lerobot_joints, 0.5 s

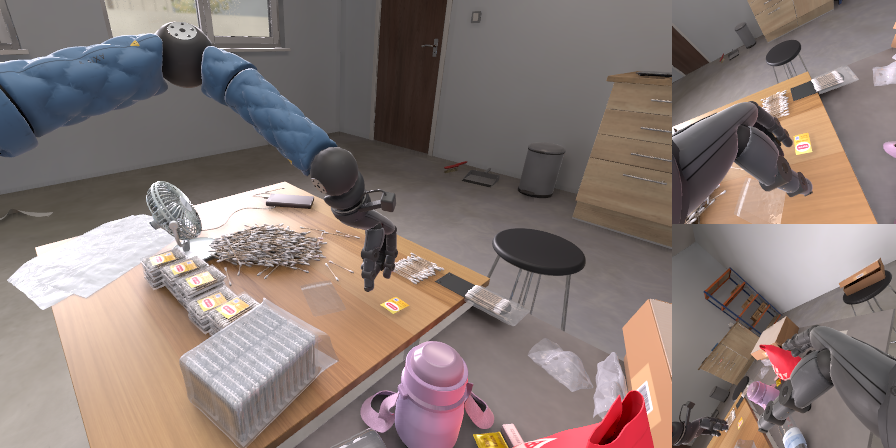R joints 27 26 -20 137 26 -53 99, 559 -74 254, 29 94 -16, 94 -31 -14, 96, tips 17 -13 122, 29 106 124, 6 107 125, -18 107 121. L joints -44 128 34 91 -107 52 -70, 667 444 120, 7 -22 -97, -51 -85 16, 43, tips 24 4 124, 25 -61 125, 6 -51 120, -13 -45 112. Torso joints 125. Camera 622 -118 498, -6 89 -45, 100 7 1
{"right_j1.pos": 27.1, "right_j2.pos": 25.8, "right_j3.pos": -20.1, "right_j4.pos": 136.8, "right_j5.pos": 26.2, "right_j6.pos": -52.5, "right_j7.pos": 99.1, "right_grip.pos": 100, "right_thumb_x.pos": 16.8, "right_thumb_y.pos": -12.7, "right_thumb_z.pos": 121.9, "right_index_x.pos": 29.1, "right_index_y.pos": 105.9, "right_index_z.pos": 123.5, "right_middle_x.pos": 5.6, "right_middle_y.pos": 107.0, "right_middle_z.pos": 124.6, "right_ring_x.pos": -18.0, "right_ring_y.pos": 106.8, "right_ring_z.pos": 121.1, "left_j1.pos": -44.0, "left_j2.pos": 128.5, "left_j3.pos": 34.3, "left_j4.pos": 91.4, "left_j5.pos": -106.8, "left_j6.pos": 51.6, "left_j7.pos": -69.7, "left_grip.pos": 45, "left_thumb_x.pos": 24.3, "left_thumb_y.pos": 3.9, "left_thumb_z.pos": 123.6, "left_index_x.pos": 24.8, "left_index_y.pos": -61.2, "left_index_z.pos": 125.4, "left_middle_x.pos": 5.6, "left_middle_y.pos": -50.5, "left_middle_z.pos": 119.5, "left_ring_x.pos": -12.5, "left_ring_y.pos": -44.6, "left_ring_z.pos": 111.8, "t1.pos": 125.1}

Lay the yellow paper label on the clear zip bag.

{"right_j1.pos": 27.1, "right_j2.pos": 25.8, "right_j3.pos": -20.1, "right_j4.pos": 136.8, "right_j5.pos": 26.2, "right_j6.pos": -52.5, "right_j7.pos": 99.1, "right_grip.pos": 100, "right_thumb_x.pos": 16.8, "right_thumb_y.pos": -12.7, "right_thumb_z.pos": 121.9, "right_index_x.pos": 29.1, "right_index_y.pos": 105.9, "right_index_z.pos": 123.5, "right_middle_x.pos": 5.6, "right_middle_y.pos": 107.0, "right_middle_z.pos": 124.6, "right_ring_x.pos": -18.0, "right_ring_y.pos": 106.8, "right_ring_z.pos": 121.1, "left_j1.pos": -51.6, "left_j2.pos": 135.7, "left_j3.pos": 32.4, "left_j4.pos": 79.3, "left_j5.pos": -109.7, "left_j6.pos": 43.0, "left_j7.pos": -85.7, "left_grip.pos": 36, "left_thumb_x.pos": 24.2, "left_thumb_y.pos": 3.6, "left_thumb_z.pos": 123.9, "left_index_x.pos": 24.8, "left_index_y.pos": -60.2, "left_index_z.pos": 125.2, "left_middle_x.pos": 5.6, "left_middle_y.pos": -33.6, "left_middle_z.pos": 103.0, "left_ring_x.pos": -11.5, "left_ring_y.pos": -29.1, "left_ring_z.pos": 97.1, "t1.pos": 125.0}
